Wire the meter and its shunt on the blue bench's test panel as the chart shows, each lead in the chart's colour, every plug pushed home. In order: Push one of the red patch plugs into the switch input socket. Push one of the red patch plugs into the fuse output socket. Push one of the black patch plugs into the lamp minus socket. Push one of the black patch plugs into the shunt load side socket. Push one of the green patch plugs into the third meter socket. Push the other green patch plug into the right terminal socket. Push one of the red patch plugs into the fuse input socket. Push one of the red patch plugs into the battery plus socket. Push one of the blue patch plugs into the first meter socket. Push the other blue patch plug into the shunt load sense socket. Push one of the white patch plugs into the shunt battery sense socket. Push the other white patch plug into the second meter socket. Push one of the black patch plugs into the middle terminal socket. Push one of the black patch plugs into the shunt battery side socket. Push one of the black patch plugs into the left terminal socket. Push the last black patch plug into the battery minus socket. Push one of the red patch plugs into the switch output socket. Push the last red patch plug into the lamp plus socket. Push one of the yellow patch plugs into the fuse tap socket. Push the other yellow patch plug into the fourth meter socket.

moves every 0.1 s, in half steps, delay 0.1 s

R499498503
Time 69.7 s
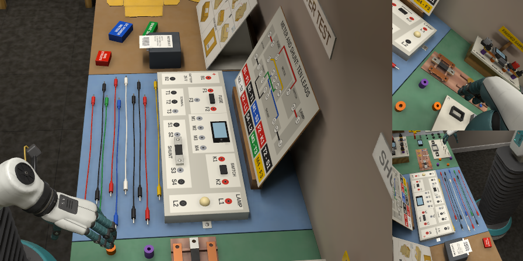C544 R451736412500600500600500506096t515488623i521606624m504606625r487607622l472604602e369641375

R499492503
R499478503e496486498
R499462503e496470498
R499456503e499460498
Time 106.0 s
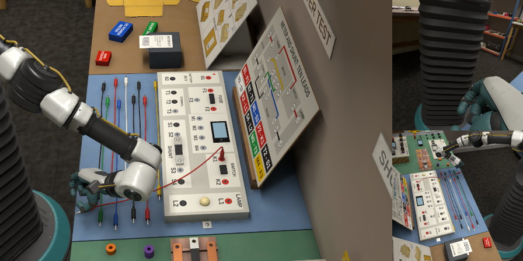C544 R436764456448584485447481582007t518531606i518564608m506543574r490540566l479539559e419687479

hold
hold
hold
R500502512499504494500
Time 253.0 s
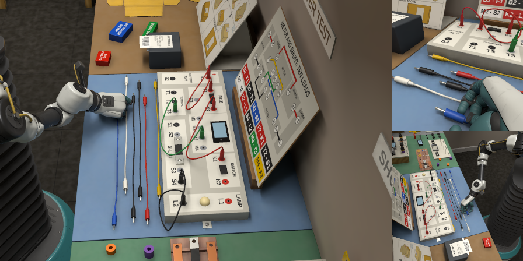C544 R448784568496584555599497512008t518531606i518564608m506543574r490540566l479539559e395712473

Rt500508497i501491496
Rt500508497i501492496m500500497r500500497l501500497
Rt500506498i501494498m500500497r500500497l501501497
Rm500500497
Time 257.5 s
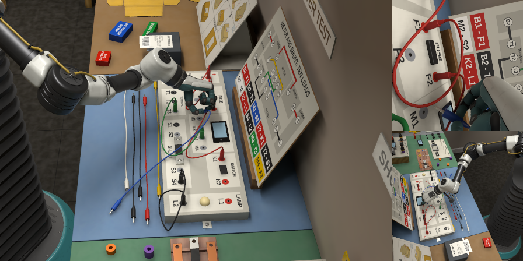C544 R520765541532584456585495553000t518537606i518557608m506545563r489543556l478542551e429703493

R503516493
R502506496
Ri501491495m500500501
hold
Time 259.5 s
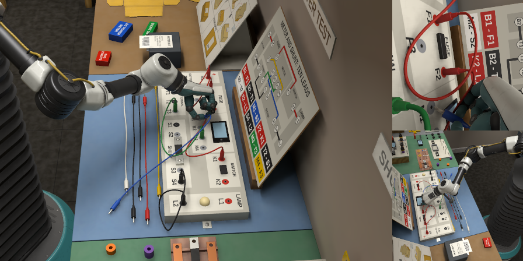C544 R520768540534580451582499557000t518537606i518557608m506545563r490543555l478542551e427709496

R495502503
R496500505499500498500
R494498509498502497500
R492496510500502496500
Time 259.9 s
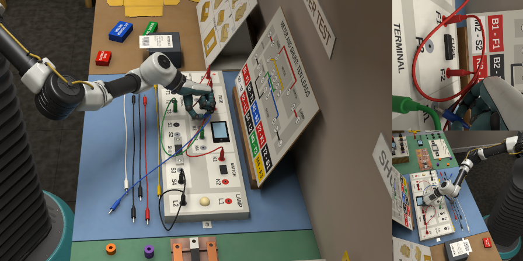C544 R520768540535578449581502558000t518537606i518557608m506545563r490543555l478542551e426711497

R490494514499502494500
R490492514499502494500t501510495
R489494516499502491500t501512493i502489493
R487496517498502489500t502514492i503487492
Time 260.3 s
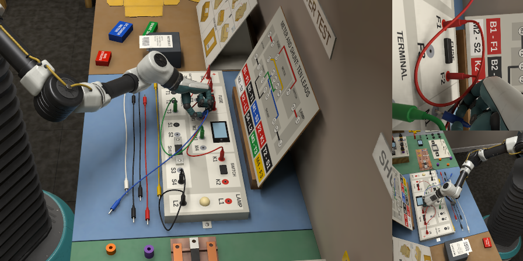C544 R519768542537577447582499557000t517537606i518557608m506545563r490543555l478542551e425714498

R487498517498500489500t503515491i503485491
R487500517499500491500t504517490i504484489
R491500512t504519488i504482487
R494502509501498497500
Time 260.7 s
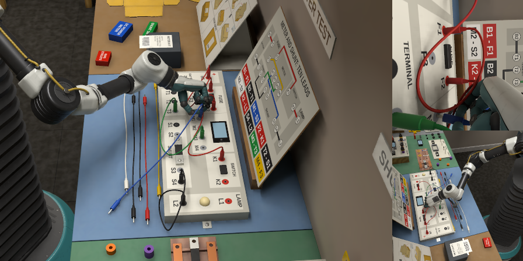C544 R517767545542573447582494556000t516537606i518558609m506545563r490543555l478542551e422717500

hold
hold
hold
hold
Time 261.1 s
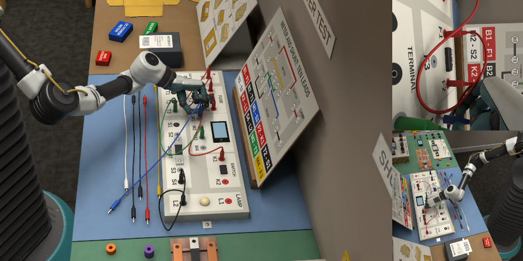C544 R516767545543573447582493557000t516537606i518558609m506545563r490543555l478542551e421718500

R497502502500500496500t506525482i506476481r500500501
R495504503500502488500t506528479i507474478
R494506501502502487500t506528478i507473477
R494510501504500491500
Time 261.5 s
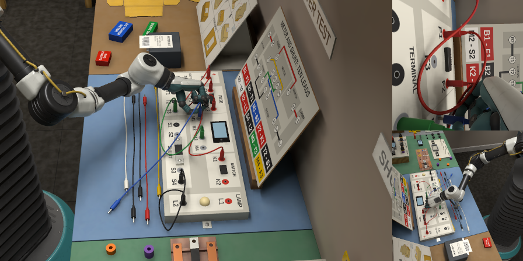C544 R516768546546571447582489556000t516537606i518558609m506545563r490543556l478542551e420719500

R497512502506496491500
R497514502506490491500t506528478
R497516499506480494500
R499520498504470495500
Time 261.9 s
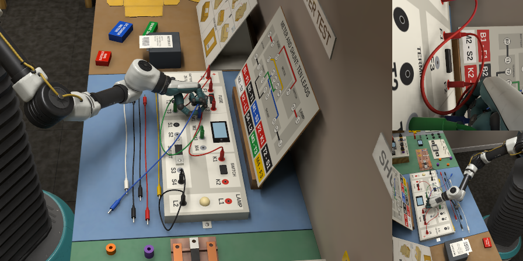C544 R516769546553570451579482559000t515538606i518559609m506545563r490543556l478542551e418720499

R499522498503464498500
R499522498500464500500
R499518498500466500500
R499518498499470503500
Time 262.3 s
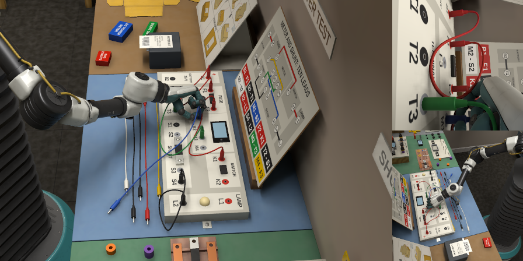C544 R516771546564569466563479575000t513540604i518560609m506545563r490543556l478542551e419714491

R500518500499480503500
R498516501499490503500t509525482i508470475
hold
hold
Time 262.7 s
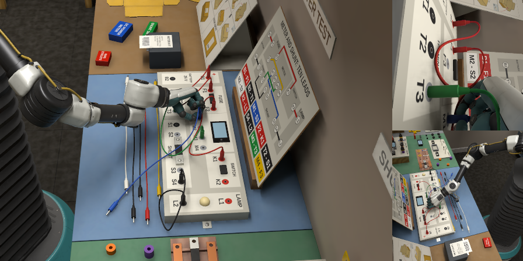C544 R516771546567569473554479582000t513540603i518561610m506545563r490543556l478542551e422708488

hold
hold
hold
hold
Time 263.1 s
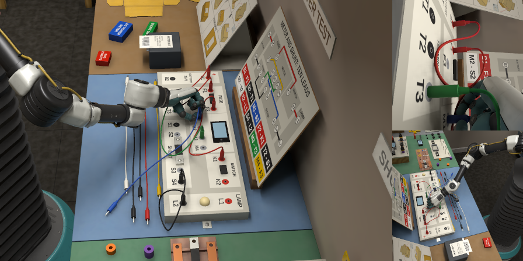C544 R516771546567569474554479581000t513540603i518561609m506545563r490543556l478542551e422707488

R498506501t509525483i507470476
R498500501t508521487i506473480m500499501r500500501l501500501
R495496503t506507496i503485490m500499505r500498504l501500503
R488494507t505494502i500499497m500497508r500498508l501497506
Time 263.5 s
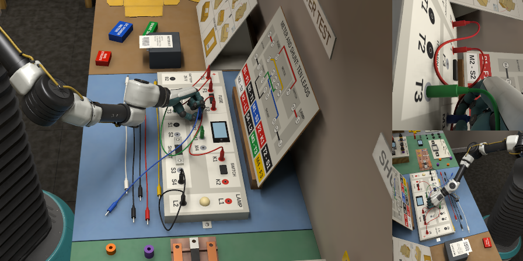C544 R516771546567569474554479582000t513540604i518561610m506545563r490543557l478542551e422706487

R480482513t504490504i499503498m500499508r500499504l500498504
R473470517t503489504i499504498m500500506r500500503l500499503
R476458515t501494502m500500502r500500503l500500502
R483458511499502498500t500499499i500501500m500500502r500500502
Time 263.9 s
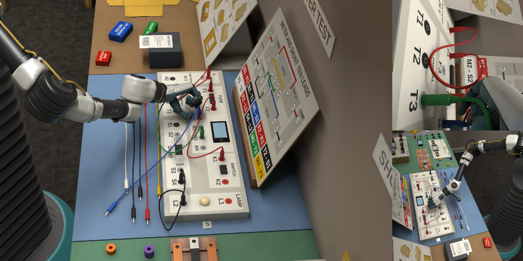C544 R513768548567570474554479582008t518530608i518563607m506543572r490541562l478540556e424702485

R489458505m500501502r500500502l501500502
R489460509497502499500r500500501
R492466521491502501500l501500502
R495468526485504502500r500499501e526466524
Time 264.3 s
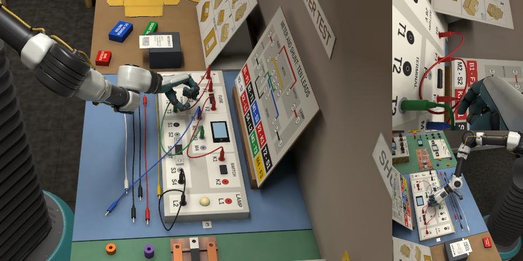C544 R510761549567569472554480581008t518530606i518564608m506544574r490541565l479539559e434683487

R495468526481506507500e498514501
R494468525479504511500e499512503
R490468525479502515500e505506508
R486468527479500520500e498524504
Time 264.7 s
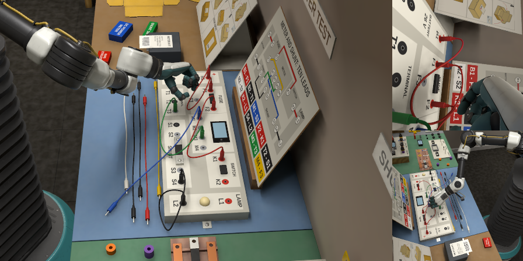C544 R510755554562568462557493582008t518530606i518564608m506544575r490540566l479539560e437680490

R481474530480496524500e488546500
R483484525487494517500e488540500
Re496520500
R497496502498498501500
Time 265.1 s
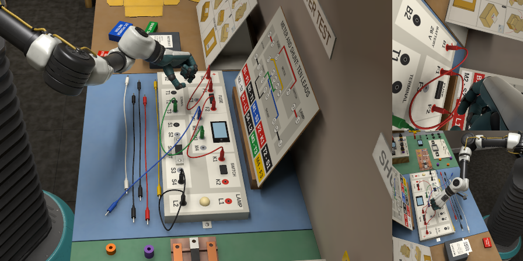C544 R507752559554571456556509583008t518530606i518564608m506544575r490540566l479539560e436686491

hold
hold
hold
R498494504499500498500e483538496
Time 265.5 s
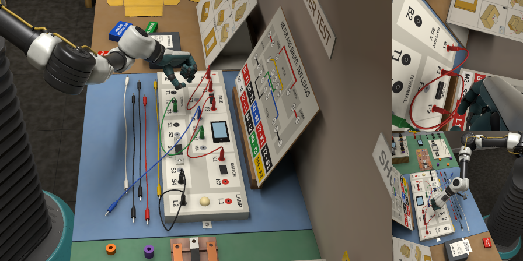C544 R507752558554571455555510583008t518530606i518564608m506544575r490540566l479539560e436685491

R495492508496500498500e473568498
R485494521496498500500
R477494535493496504500
R468490543491488515500
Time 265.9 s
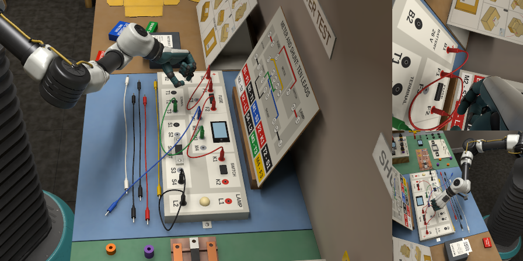C544 R505751561555570454555512583008t518530606i518564608m506544575r490540566l479539560e432696491

R464486541489482524500
R465484527487478529500
R462486512488480533500
R458486508486480535500
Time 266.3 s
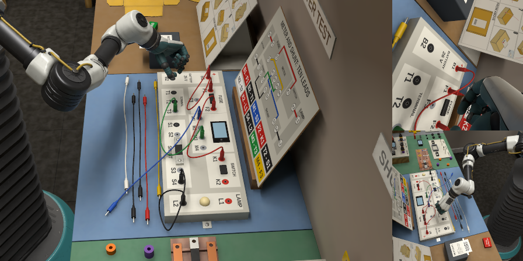C544 R498749567549575455541526587008t518530606i518564608m506544575r490540566l479539560e431702496

R454488512486480535500
R454490517489478535500
R457488518491478534500
R460486511491480534500
